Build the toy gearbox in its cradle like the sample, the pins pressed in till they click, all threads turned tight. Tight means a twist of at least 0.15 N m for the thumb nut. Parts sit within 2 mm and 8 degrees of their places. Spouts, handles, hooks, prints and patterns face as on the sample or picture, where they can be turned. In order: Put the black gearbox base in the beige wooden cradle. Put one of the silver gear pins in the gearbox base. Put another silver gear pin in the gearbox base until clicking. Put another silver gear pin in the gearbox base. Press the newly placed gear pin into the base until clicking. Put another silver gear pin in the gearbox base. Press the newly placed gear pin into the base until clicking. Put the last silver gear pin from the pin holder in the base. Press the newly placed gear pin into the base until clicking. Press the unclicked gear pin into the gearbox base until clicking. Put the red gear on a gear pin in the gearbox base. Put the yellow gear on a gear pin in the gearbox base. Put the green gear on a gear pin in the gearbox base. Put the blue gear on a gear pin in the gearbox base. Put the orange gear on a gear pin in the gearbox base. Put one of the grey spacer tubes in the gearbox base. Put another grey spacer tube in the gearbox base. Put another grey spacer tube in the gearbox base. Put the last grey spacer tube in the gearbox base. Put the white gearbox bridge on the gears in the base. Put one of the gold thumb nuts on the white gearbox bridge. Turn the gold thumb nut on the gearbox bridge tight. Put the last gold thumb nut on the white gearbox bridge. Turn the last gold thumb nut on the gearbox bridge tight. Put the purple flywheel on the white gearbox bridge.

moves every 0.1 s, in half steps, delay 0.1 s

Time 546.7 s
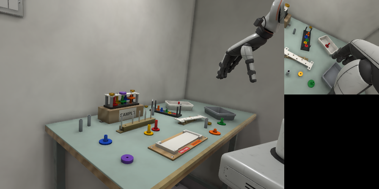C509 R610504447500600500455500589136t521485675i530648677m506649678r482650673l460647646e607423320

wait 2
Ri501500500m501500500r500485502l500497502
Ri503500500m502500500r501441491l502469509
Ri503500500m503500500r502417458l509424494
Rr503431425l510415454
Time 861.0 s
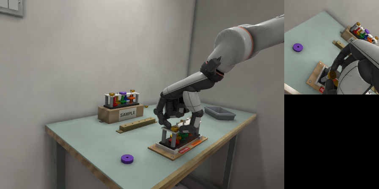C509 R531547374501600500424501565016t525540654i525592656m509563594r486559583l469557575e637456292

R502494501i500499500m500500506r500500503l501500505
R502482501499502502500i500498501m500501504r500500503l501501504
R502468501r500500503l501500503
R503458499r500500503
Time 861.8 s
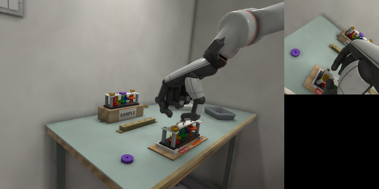C509 R531536374500600500424500565014t525541654i525592657m509562605r486557593l470555584e639456291

hold
hold
hold
Rt511506503i499507504m499500505r500500501
Rt544527501i498538512m498506532r500497514l501499504
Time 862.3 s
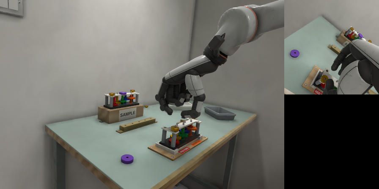C509 R531535374500600500424500565014t525541654i525592657m509562605r486557593l470555585e639456291

Rt563552486i503576504m496558570r496526562l497505534
Rt554572465i508589483m497634548r489596572l486548561
Rt517576452i513562475m499639505r490642528l478602542
Rt492555460i511528482r494611486l477606502
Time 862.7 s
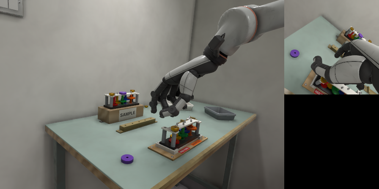C509 R531535374500600500424500565034t591591643i526669663m505625679r482587660l469564624e639456291

R503498499t488526481i507512489m501525482r499549475l484563478
Rt490507498i503503498r500513488l497520485
Rt492492514i503490509m500447526r501482513l498501499
Rt484481522i503469524m501372509r506404523l505453522
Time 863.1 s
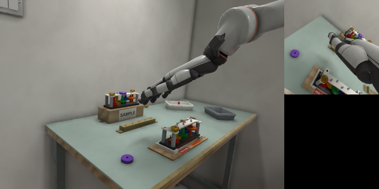C509 R531535374500600500424500565040t586644606i538700642m506710652r475699645l445668627e639456291

Rt474473523i503463526m502356446r510359476l519397502
Rt469477514i501473517m502410418r509387426l523394454
Rt479486507i500485508r504456419l508438431
Rt491496499m500499481r501497458l508487453
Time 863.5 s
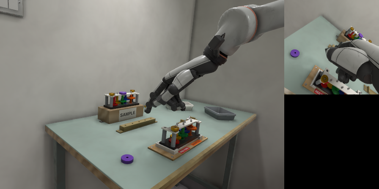C509 R531535374500600500424500565000t556618633i541662670m508556615r485557625l461565627e639456291

Rt499497500i500497501m500500491l505501487
Rm500502493l502502495
R501498512500502500500t500497501l501501497
R501498525499504502500t500498500
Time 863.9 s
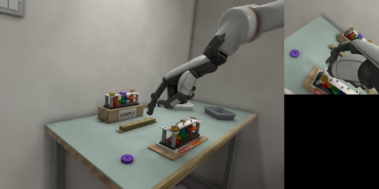C509 R531535374500600500424500565000t547612633i541656672m508556592r486553584l469552580e639456291

R500502551501506503500l500500499
R498508577502510501500
R496510594502514501500
R496510603504514502500
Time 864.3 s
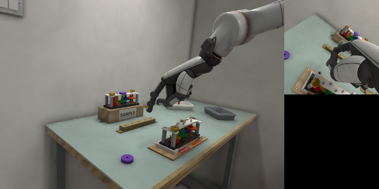C509 R531536385499600500428500569000t547611634i541656672m508557591r486553584l469553577e633455295

R497508606505514503500
R497510606505514503500
R497510606505514503500
R498510608504516502500
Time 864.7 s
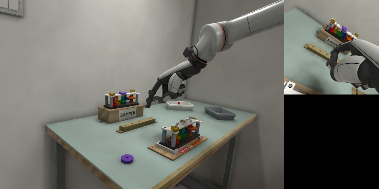C509 R529538407498600501435498576000t547610634i541656672m508557591r486553584l469553577e621455307

R498508608505516503500
R497508606505514503500
R496508607505514503500
R497510606505516503500
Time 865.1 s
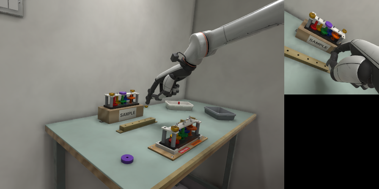C509 R528541431497600502444497583000t547610634i541656672m508557591r486553583l469553577e612458322

R497508606508516502500
R495508605508514502500
R496508607505514503500
R497508606505516503500
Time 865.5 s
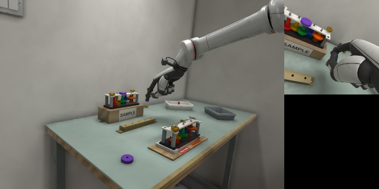C509 R526544454497600505453494588000t547610634i541656672m508557591r486553584l469553577e604465338

R497506606506516501500
R495508605506514501500
R495510600508514502500
R496512594507514504500
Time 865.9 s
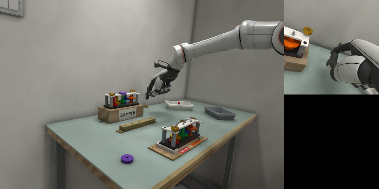C509 R525546477497600506463493593000t547610634i541656672m508557591r486553584l469553577e596477355

R497520574505510503500
R499534553504508500500
R498536528
R499528511
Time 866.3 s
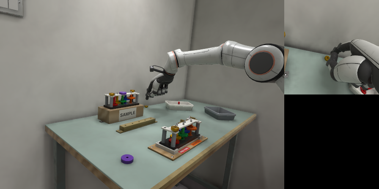C509 R524552494497600508471491595000t547610634i541656672m508557591r486553583l469553577e591493367

R501514503
R501502498
hold
hold
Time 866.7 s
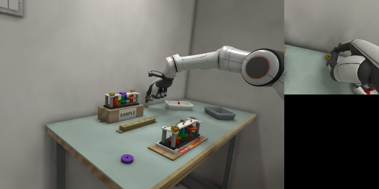C509 R524556496497600510471490595000t547610634i541656672m508557591r486553583l469553577e591495368

hold
R502500501
R501504503
R501508503
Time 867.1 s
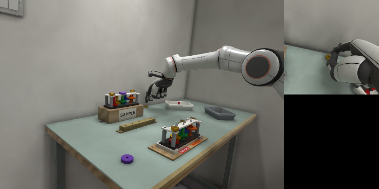C509 R524556496497599510471490595000t547610634i541656672m508557591r486553583l469553577e591495368

R501508503
R503508504
R503508504
R501506503
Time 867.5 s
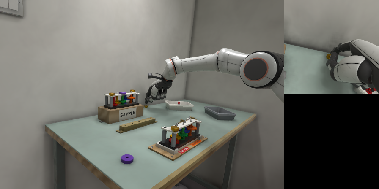C509 R524559497497599510471490595000t547610634i541656672m508557591r486553584l469553577e590496369

R502506501
R502506501
R502508501
R501508498
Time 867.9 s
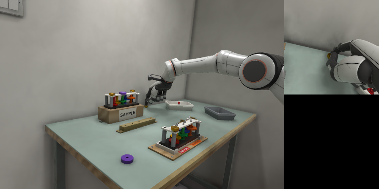C509 R523561497497599510471490595000t547610634i541656672m508557591r486553583l469553577e590497370

R502508496
R503496499
hold
Ri500498501
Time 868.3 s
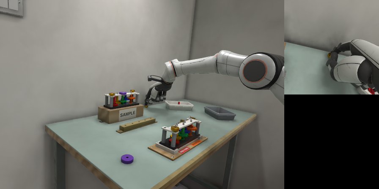C509 R523561498497599510471489595000t547610634i541657672m508557591r486553583l469553577e590497370

R502498496i500499500
hold
hold
R504498497
